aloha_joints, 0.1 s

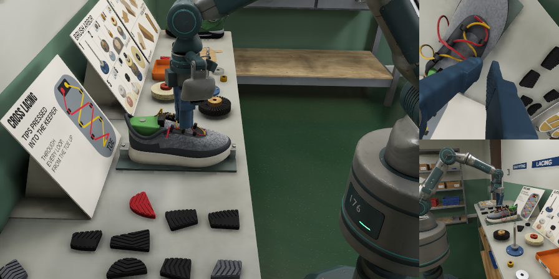R joints 20 31 86 5 63 -23, 600 -184 990, 3 7 -100, -1 100 7, 12. Torso joints 118. Base. Camera 849 650 1502, -29 -79 -54, -94 34 2
[0.345, 0.534, 1.505, 0.088, 1.094, -0.396, 0.13, 0.118, 0.000, 0.000, 0.000]

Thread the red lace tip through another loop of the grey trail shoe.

[0.324, 0.517, 1.527, 0.072, 1.031, -0.674, 0.13, 0.118, 0.000, 0.000, 0.000]
